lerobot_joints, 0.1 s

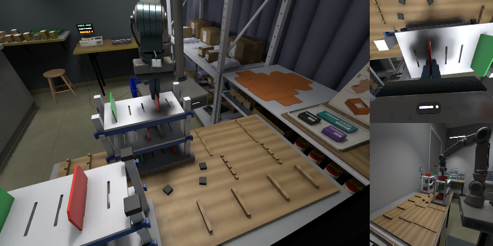R joints 28 1 6 118 -5 66 -13, 380 -147 1133, -10 -4 -99, -10 -99 6, 3. Torso joints 557. Base. Camera 881 -272 1420, -70 33 -63, 44 90 -1
{"j1.pos": 28.0, "j2.pos": 0.6, "j3.pos": 6.2, "j4.pos": 117.7, "j5.pos": -5.0, "j6.pos": 66.1, "j7.pos": -13.5, "grip.pos": 3, "t1.pos": 557.3, "forward.pos": 0.0, "left.pos": 0.0, "turn_left.pos": 0.0}

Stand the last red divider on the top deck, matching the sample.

{"j1.pos": 28.7, "j2.pos": 0.2, "j3.pos": 5.5, "j4.pos": 118.2, "j5.pos": -3.3, "j6.pos": 64.9, "j7.pos": -15.7, "grip.pos": 0, "t1.pos": 557.4, "forward.pos": 0.0, "left.pos": 0.0, "turn_left.pos": 0.0}
